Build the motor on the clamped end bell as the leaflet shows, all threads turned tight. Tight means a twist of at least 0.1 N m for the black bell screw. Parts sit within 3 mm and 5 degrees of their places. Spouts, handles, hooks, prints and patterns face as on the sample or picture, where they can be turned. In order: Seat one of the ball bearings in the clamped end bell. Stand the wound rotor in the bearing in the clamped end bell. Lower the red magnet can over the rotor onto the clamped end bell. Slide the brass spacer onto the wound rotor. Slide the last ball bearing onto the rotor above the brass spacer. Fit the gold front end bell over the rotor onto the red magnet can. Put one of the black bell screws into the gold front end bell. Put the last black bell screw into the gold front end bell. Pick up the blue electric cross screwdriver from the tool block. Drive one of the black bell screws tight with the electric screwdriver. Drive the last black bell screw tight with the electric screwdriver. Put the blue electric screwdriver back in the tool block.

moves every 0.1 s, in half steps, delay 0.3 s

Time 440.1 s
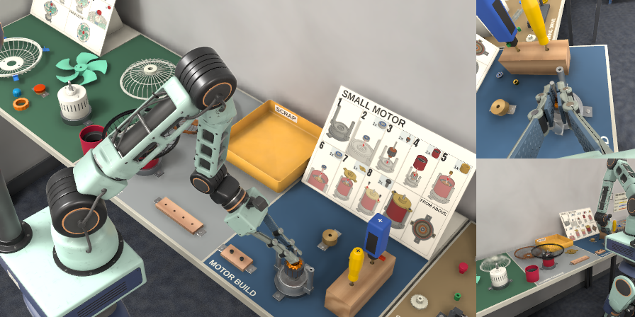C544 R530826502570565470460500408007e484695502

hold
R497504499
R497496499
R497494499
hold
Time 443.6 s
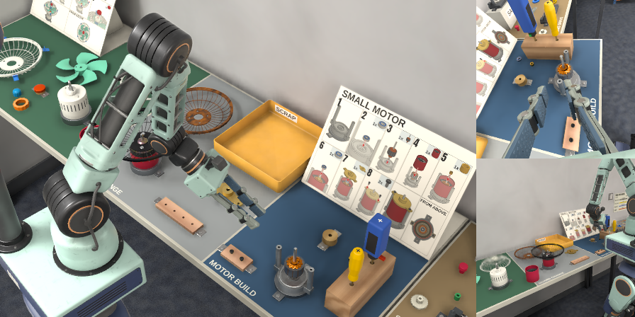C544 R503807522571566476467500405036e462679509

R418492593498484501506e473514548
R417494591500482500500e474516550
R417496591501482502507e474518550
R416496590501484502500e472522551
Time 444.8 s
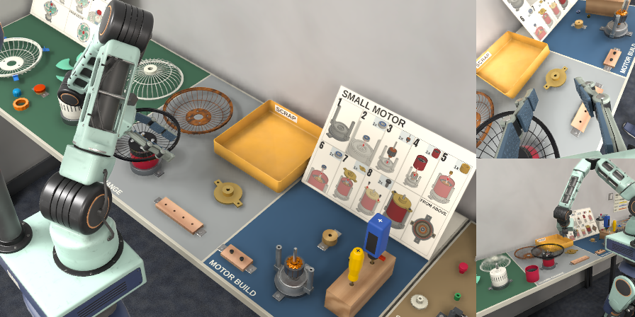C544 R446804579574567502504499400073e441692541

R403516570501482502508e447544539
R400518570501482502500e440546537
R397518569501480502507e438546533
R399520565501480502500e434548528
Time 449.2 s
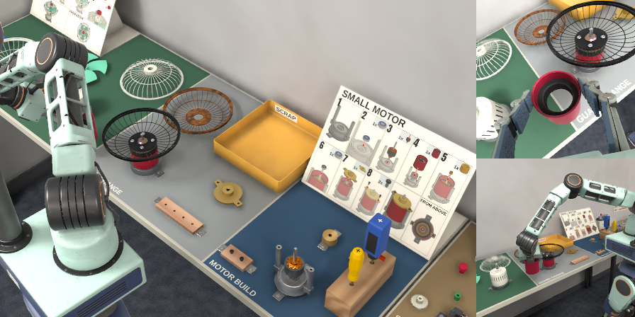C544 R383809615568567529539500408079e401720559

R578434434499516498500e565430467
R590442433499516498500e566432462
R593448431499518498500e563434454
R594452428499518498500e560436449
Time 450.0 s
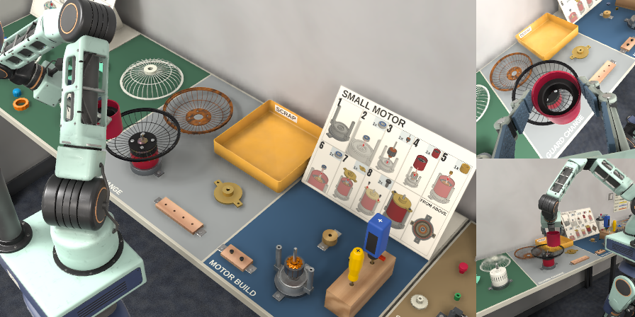C544 R416783585572568513518500402079e426688540

R597472426499520498500e532450417
R598476424499518498500e526454414
R598480424499518498500
R596484424500518500500
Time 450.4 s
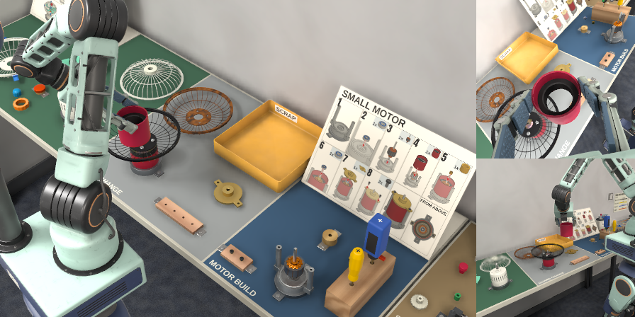C544 R438776569574568504505500400079e435675522

R597488423500518500500
R596492424499518498500
R598496424501518497500
R597500426501516497500
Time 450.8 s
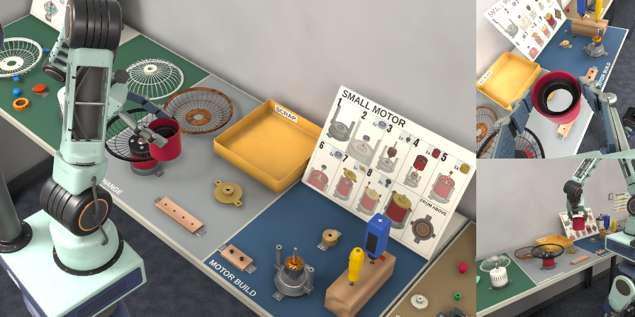C544 R459774552573568494492500400079e434666501

R597504423499516498500
R594510425500518500500
R595514427500518500500
R595516429500516500500
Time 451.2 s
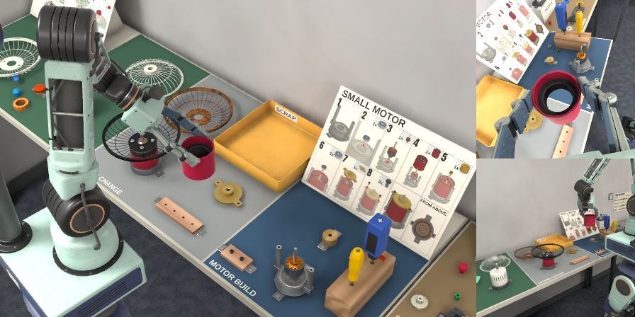C544 R481775536572567485480500402079e427662489

R591520432499514498500
R593526433499514498500
R592532436499514498500
R591540442500512500500e588522500
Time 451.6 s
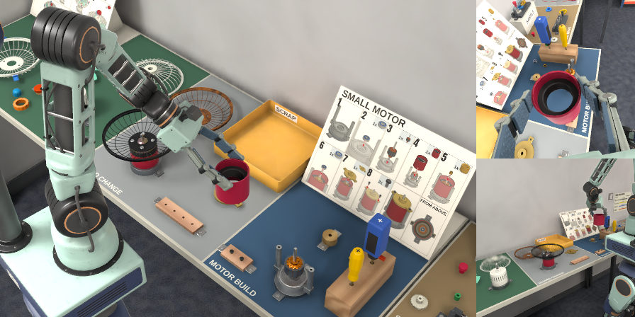C544 R501779520570567476468500405079e431662487

R587548447500508500500
R583554455
R569552467501502497500
R550540477
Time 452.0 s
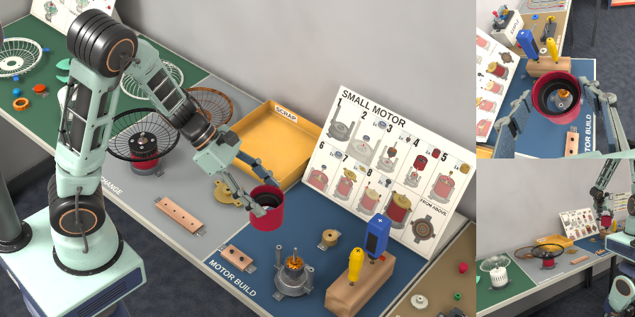C544 R519787508568567471461499408079e448666487

R534528486
R517514496500500500500
hold
hold
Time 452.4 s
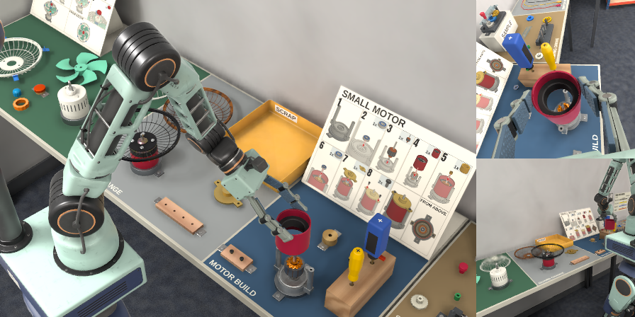C544 R530797502568567470460500408079e462672487

hold
hold
hold
R498512501
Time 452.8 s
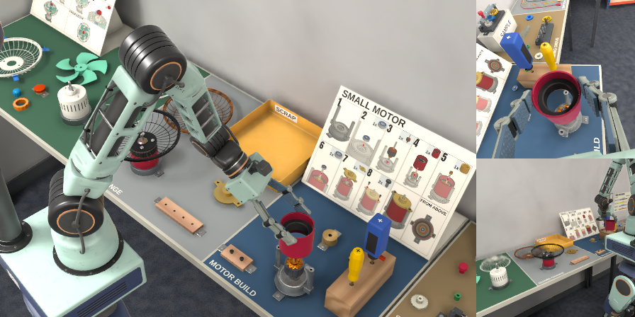C544 R531798502568567470460499408079e463673487

R499528503
R501542502
R500550500
R497554499
R498554501e553546510
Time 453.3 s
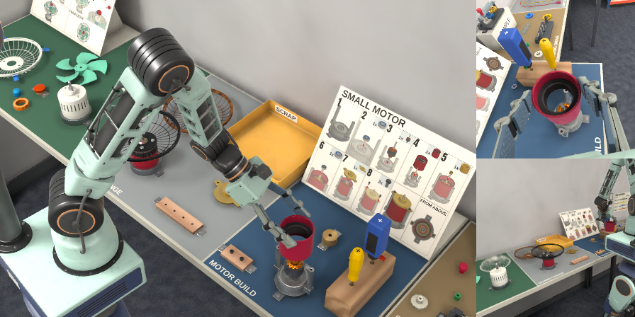C544 R531803502568567470460500408079e469677489

R498556501
R499554498
R497546499
R497540499
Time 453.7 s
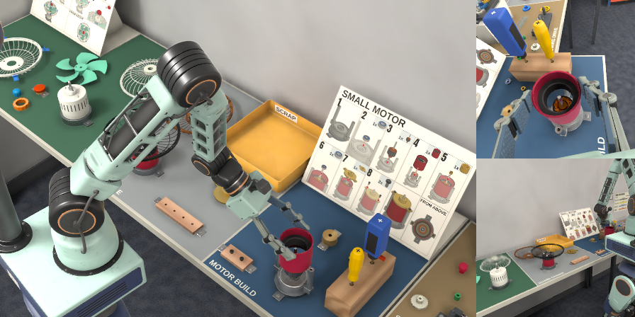C544 R531816502568567470460499408079e480687492

R498534501
R500528500
R499524498
R498520501
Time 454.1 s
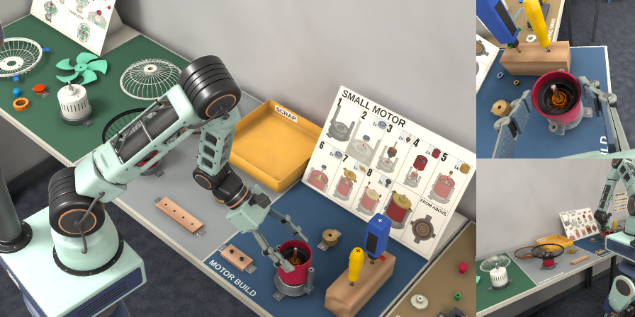C544 R531826502568567470460500408079e487696495

R498516501
hold
hold
R498502501
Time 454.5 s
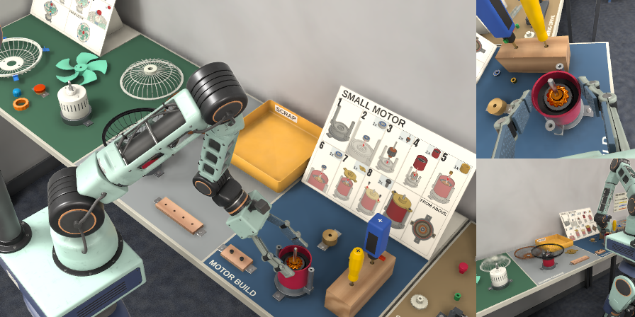C544 R531829502569566469460500409079e490699497

R498492501
hold
R498490501
hold
hold
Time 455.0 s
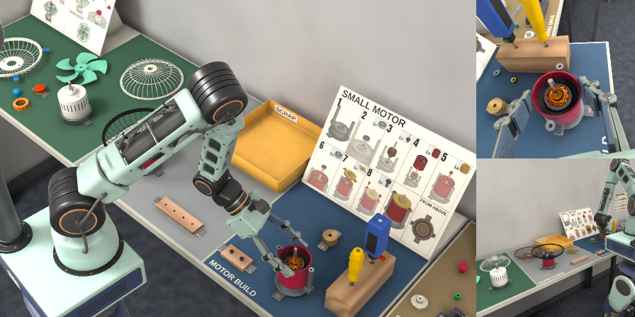C544 R531829502568567470460500409079e489698496

R498492501
hold
R497498499500500500500
hold
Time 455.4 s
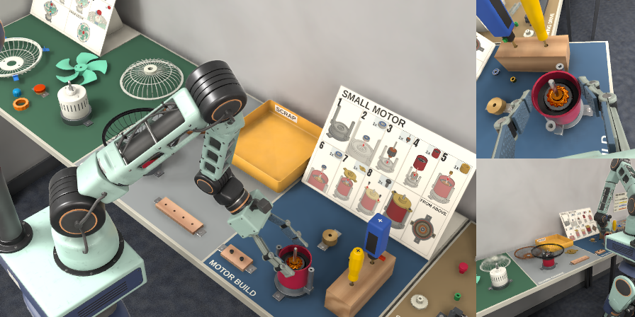C544 R531828502567568470460499409079e489698496

hold
hold
R497500499500500500514
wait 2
R500500500
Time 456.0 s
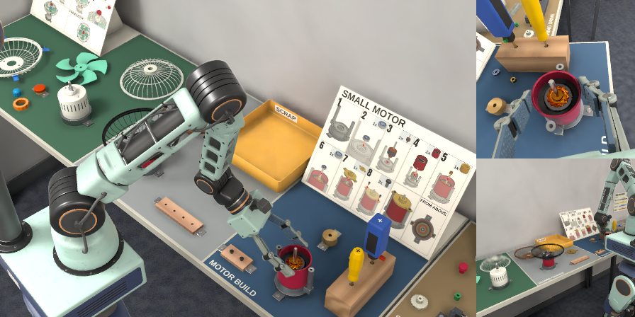C544 R531828502567567470460499409081e489698496

hold
hold
R501484502502500499500
R501464502501502497500
R501444502499506498500
